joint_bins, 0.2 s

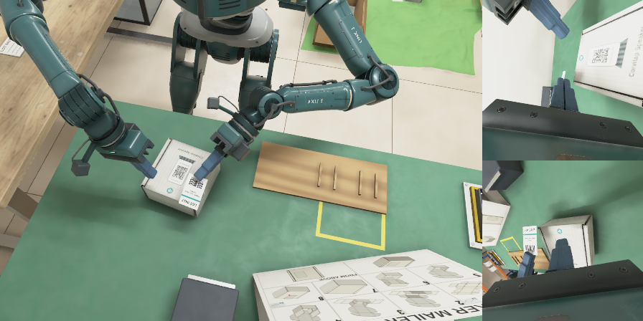R joints 100 20 -104 74 -64 62 -125, 556 -6 140, 6 42 -90, -13 -90 -43, 0. L joints 45 49 -55 121 28 -45 -43, 534 103 139, 77 -49 -41, -41 11 -90, 0. Torso joints 361. Base. Camera 849 246 829, -47 -9 -88, -23 97 3

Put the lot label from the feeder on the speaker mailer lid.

128 128 128 128 128 128 128 0 120 116 125 147 114 106 142 0 128 128 128 128
